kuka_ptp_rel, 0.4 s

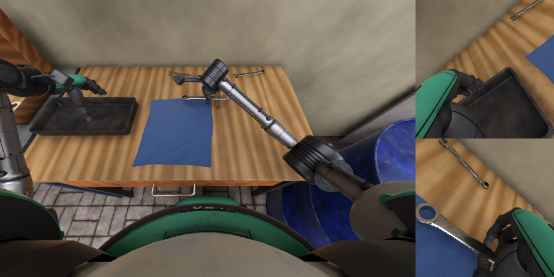R joints 46 12 -49 92 9 -84 48, 558 -1 842, 1 0 -100, 100 2 1, 5, tips 18 33 106, 18 60 108, 6 44 65, -10 42 58, -22 41 52. L joints 8 32 22 124 38 -94 2, 445 376 929, 0 0 -100, -100 0 0, 96, tips 15 12 123, 21 -106 124, 4 -106 125, -13 -107 122, -28 -104 102. Torso joints 250. Base. Head 0 54. Camera 122 0 1284, 48 0 -88, 0 -100 0

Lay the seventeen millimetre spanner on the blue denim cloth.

R: PTP_REL {A1 0.24, A2 -5.81, A3 -4.40, A4 -1.74, A5 -3.79, A6 -3.01, A7 5.05}
R: GRIP(0.0)
L: PTP_REL {A1 0.18, A2 0.36, A3 0.80, A4 -1.07, A5 0.66, A6 0.23, A7 -0.98}
